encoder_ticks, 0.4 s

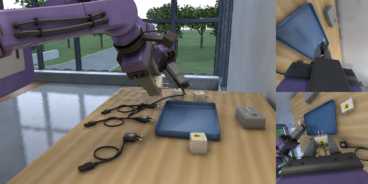R joints 96 52 92 101 82 68 39, 581 -113 147, 34 52 -78, -6 -82 -57, 39. L joints 132 15 33 92 -45 -10 87, 655 42 113, 58 -46 -67, 38 -58 72, 12. Torso joints 651. Camera 603 -741 302, -10 96 -27, 100 10 -2
3142,2637,3100,3196,2978,2824,2495,39,3553,2224,2420,3098,1539,1932,3037,12,651

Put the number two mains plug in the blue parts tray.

3143,2638,3100,3197,2978,2823,2496,29,3486,2086,2299,3021,1562,2053,3080,0,651
